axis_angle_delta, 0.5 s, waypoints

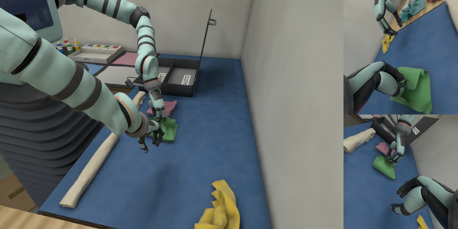R 490 -121 102, 0 0 -100, 41 91 0, 26, tips 13 20 105, 18 59 106, 3 58 105. L 444 69 60, -8 7 -99, -74 67 10, 0, tips 13 -36 102, 18 -47 104, 3 -47 104. Base. Camera 662 -528 527, -21 79 -58, 97 25 0

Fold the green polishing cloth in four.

right position: 0.0 0.0 0.0; thumb: 0.0 0.0 0.0; middle: 0.0 0.0 0.0
left position: -1.5 0.9 -1.9; rotation: 0.50 0.39 0.77 2.6; thumb: 0.1 -0.6 -0.2; index: -0.1 0.6 -0.2; middle: 0.0 0.2 -0.1
base: 0.0 0.0 0.0
